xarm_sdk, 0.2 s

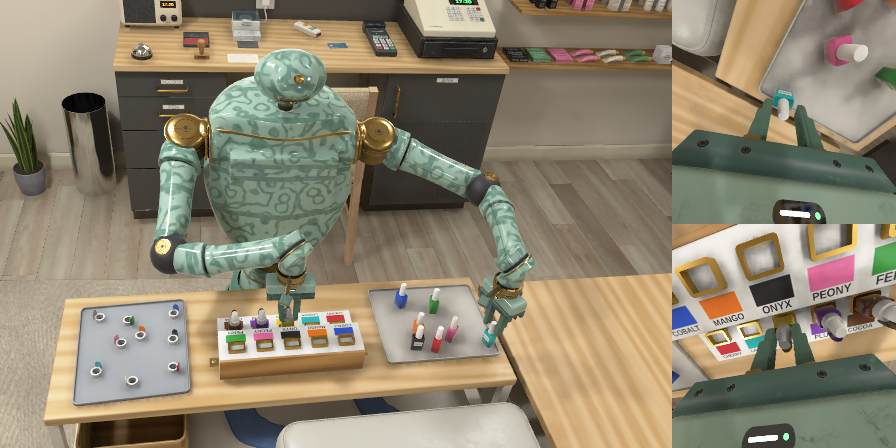R 439 10 73, 1 0 -100, -2 -100 0, 22. L 504 512 70, 0 0 -100, -94 -34 0, 32. Base. Camera 1553 -163 1268, -76 18 -62, 15 98 9
right.set_servo_cartesian([438.6, 9.8, 72.7, -179.7, -0.4, -0.9])
right.set_gripper_position(173)
left.set_servo_cartesian([503.6, 512.2, 70.1, 180.0, 0.0, -70.4])
left.set_gripper_position(246)
base.move(0.0, 0.0, 0.0)

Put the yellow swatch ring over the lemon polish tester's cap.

right.set_servo_cartesian([438.8, 9.7, 73.3, -179.7, -0.4, -0.9])
right.set_gripper_position(266)
left.set_servo_cartesian([503.5, 511.8, 70.2, 179.9, 0.0, -70.9])
left.set_gripper_position(0)
